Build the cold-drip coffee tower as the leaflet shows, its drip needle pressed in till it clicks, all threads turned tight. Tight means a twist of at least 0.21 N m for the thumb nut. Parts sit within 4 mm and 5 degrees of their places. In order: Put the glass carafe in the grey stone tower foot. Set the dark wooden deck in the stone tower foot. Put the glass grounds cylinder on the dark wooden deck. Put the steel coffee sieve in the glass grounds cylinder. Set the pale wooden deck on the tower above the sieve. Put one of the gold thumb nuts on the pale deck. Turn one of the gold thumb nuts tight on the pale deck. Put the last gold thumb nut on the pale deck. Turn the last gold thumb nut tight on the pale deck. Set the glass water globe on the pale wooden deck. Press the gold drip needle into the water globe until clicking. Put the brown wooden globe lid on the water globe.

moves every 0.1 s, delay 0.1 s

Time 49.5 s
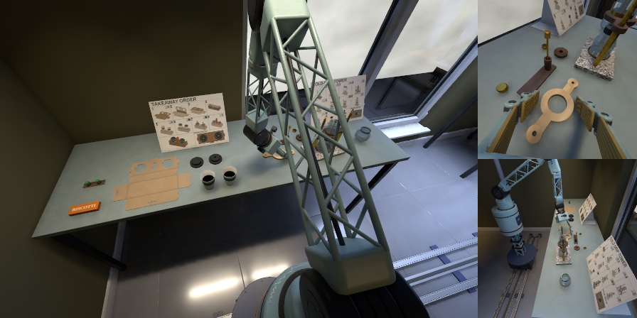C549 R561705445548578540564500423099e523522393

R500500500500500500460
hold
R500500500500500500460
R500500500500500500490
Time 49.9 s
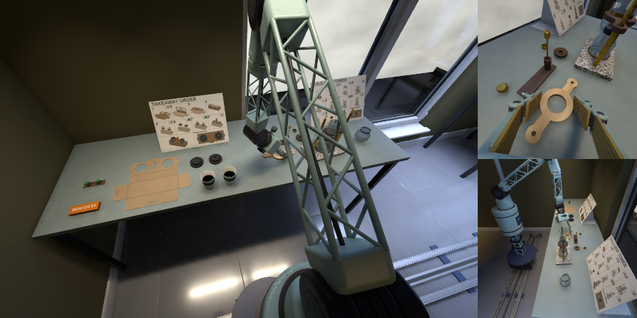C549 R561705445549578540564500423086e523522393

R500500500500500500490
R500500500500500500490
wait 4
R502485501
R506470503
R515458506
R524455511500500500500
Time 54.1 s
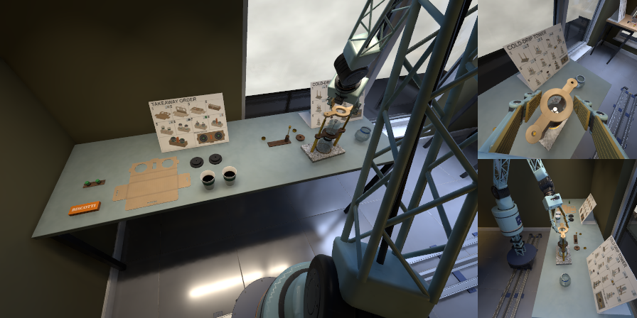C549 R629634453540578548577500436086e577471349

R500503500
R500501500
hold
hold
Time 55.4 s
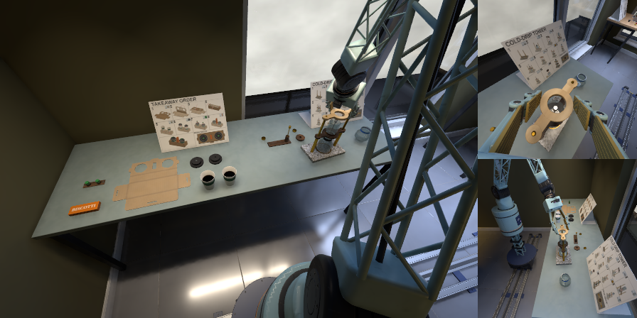C549 R629639453540578548577500436086e578473351

R500504500
hold
hold
R500501500500500500513
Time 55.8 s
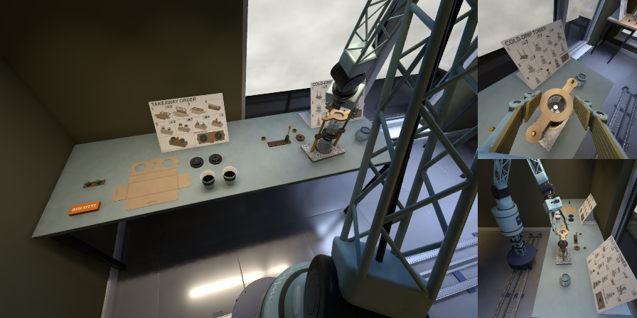C549 R629640453540578548577500436086e578474352

hold
hold
hold
hold
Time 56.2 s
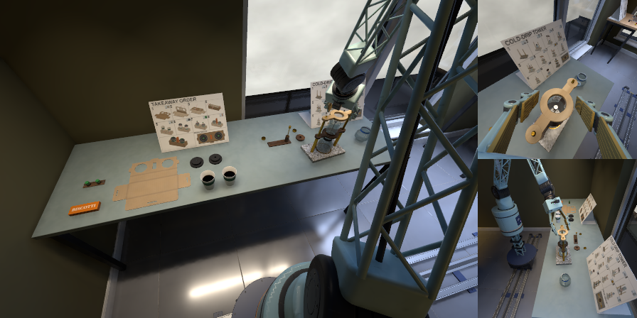C549 R629640453540578548577500436099e579474352

hold
R494490494
R487480487500499500496
R473475480499499500500
R463481480499500501488
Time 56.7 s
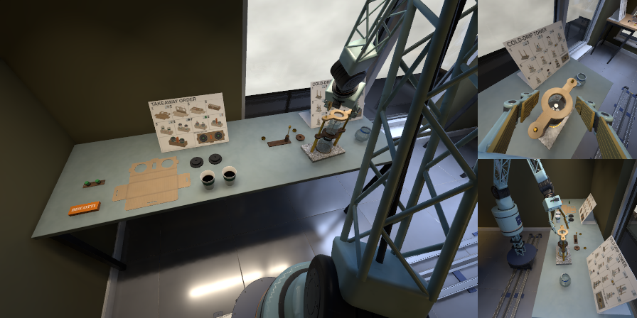C549 R627636450540578549577500436099e577471349

R452491483499505503500
R448500486499510504493
R447511495499515506500
R451519503499517507494
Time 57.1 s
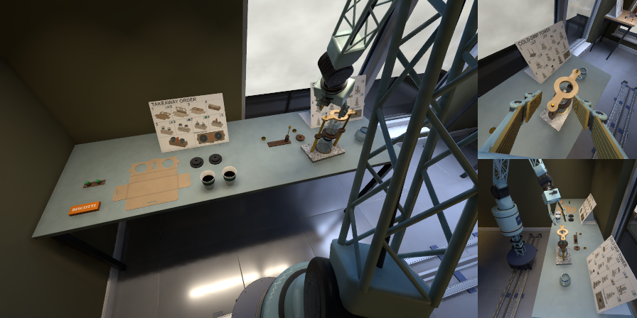C549 R609631443540579547573503432080e565464342

R456524510499518507500
R460525514499519507494
R464525516499519508500
R468524517500518508495
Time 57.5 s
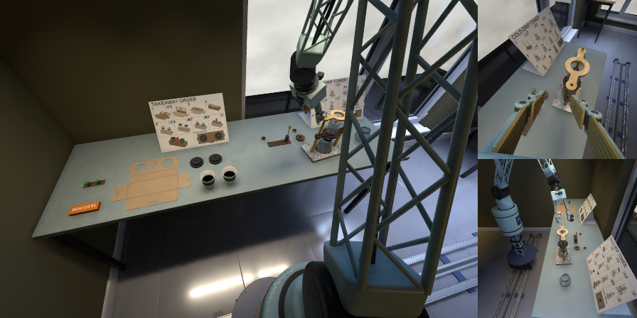C549 R590639446544583535552508415067e552470352

R470523517500517509500
R471523517500517509495
R474522517500517510500
R476521517500517510495
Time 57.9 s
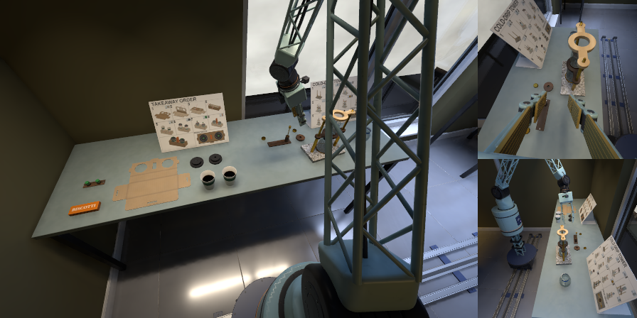C549 R577649453542588523527512404057e545480363

R476521517500516511500
R476521516500516511500
R478520516500516511500
R479520516500516512500
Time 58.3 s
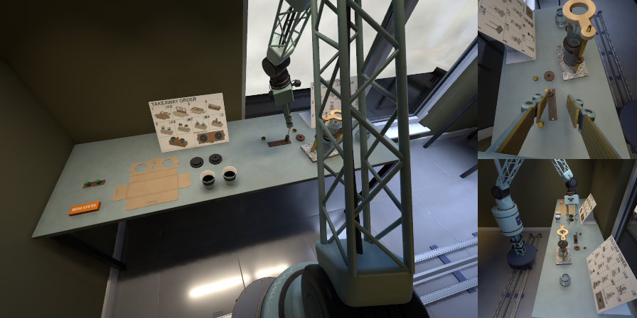C549 R567658460534593512500513401052e543489372

R479520515500515513500
R479519515500515513500
R479519515499515513500
R479520516499515514500
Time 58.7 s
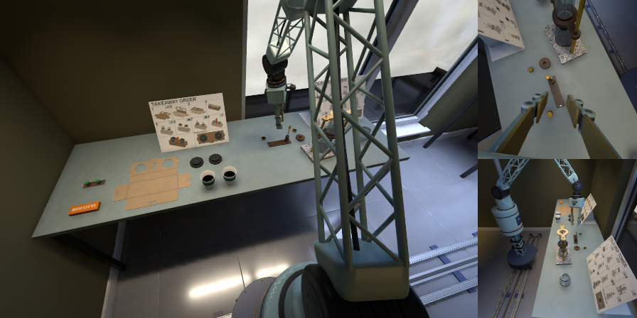C549 R557666466521598504475510404052e544499380

R476523519499513514500
R473527521500511513500
R474530520500507509500
R479531516501502505500
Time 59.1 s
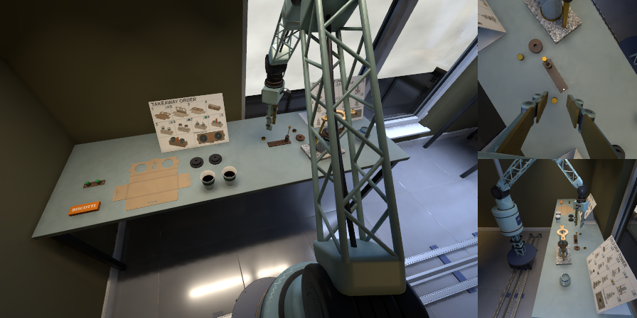C549 R547675474505600499456501410052e546510389

R487526509502500503500
R495520504
R501510501
R502505500
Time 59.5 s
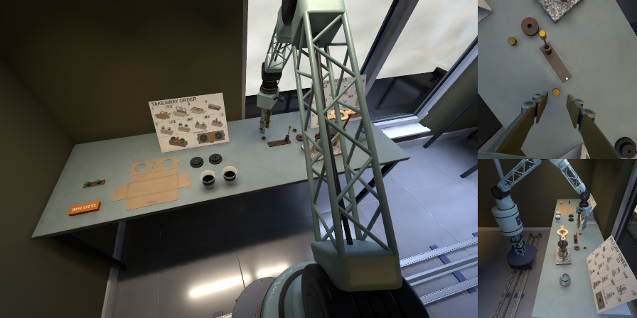C549 R540686478501600498453499412052e544520395

R501502499
hold
hold
hold
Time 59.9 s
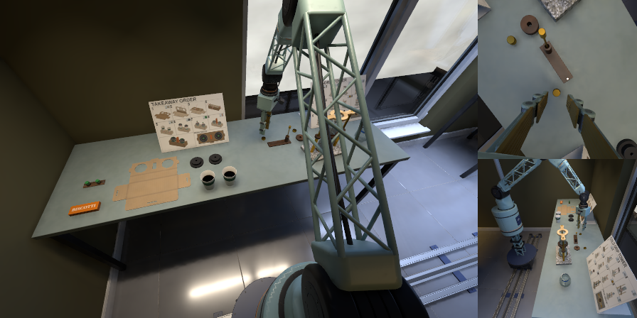C549 R540688478500600500454500411052e544520395

hold
R501510501
R502520501
R502528501
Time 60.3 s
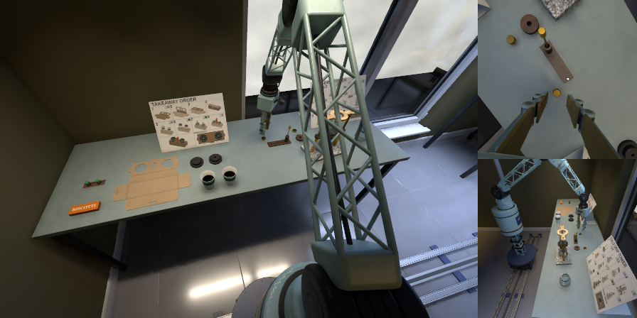C549 R541690479500600500454500411052e544521395

R501527500
R500524500
R500521501
R500515500
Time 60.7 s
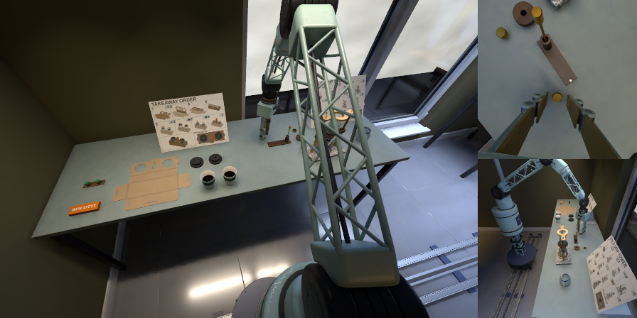C549 R541701478500600499454499411052e544528399

R500511500
R500506500
hold
R500500500
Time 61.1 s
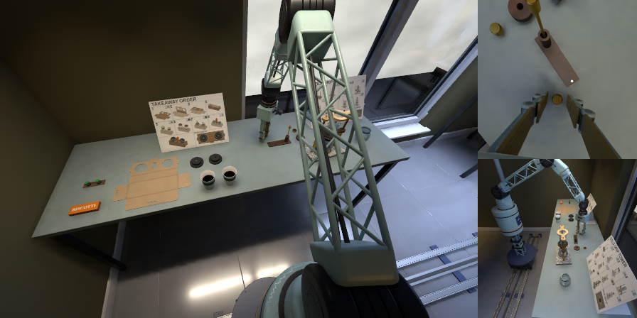C549 R541705479500600500454500411052e544532401

R500500500500500500460
R500500500500500500460
R500500500500500500460
R500500500500500500460
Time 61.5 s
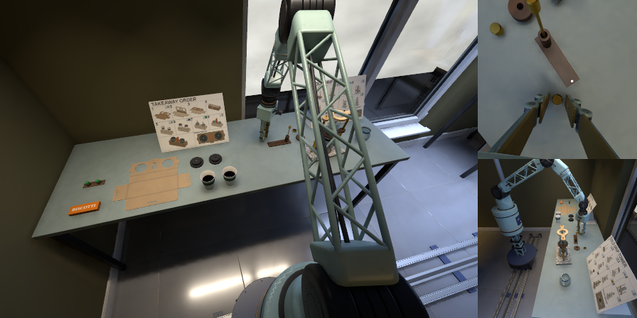C549 R541705479500600500454500411036e544532401

R500500500500500500471
hold
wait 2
R502486499
R505472497
